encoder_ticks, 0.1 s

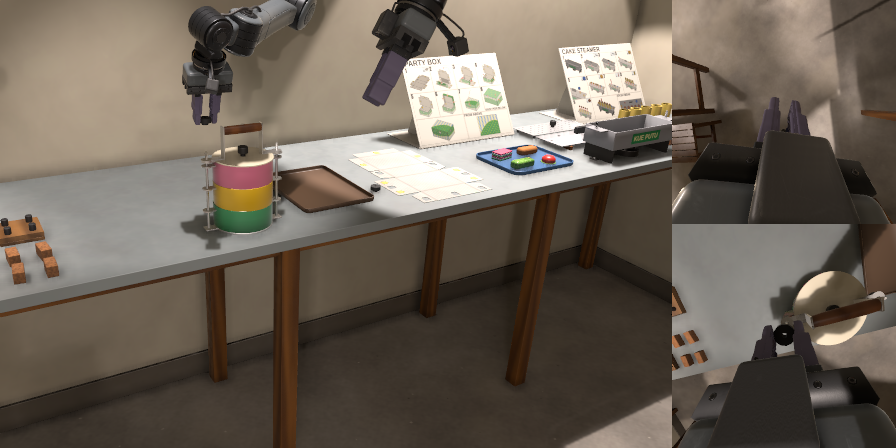R joints -4 27 -27 106 28 -107 108, 350 -314 1071, -11 -33 -94, -95 31 0, 26. L joints 73 64 -97 136 -62 -52 115, 411 246 1239, 56 0 -83, -47 -83 -32, 14. Torso joints 751. Base. Camera 1141 924 1469, -64 -66 -41, -73 68 4
2003,2352,1746,3259,2367,831,3275,26,2880,2777,950,3596,1343,1457,3358,14,751,0,0,2048

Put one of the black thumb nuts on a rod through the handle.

1998,2339,1748,3228,2370,862,3268,0,2880,2777,950,3596,1343,1457,3358,14,750,0,0,2048
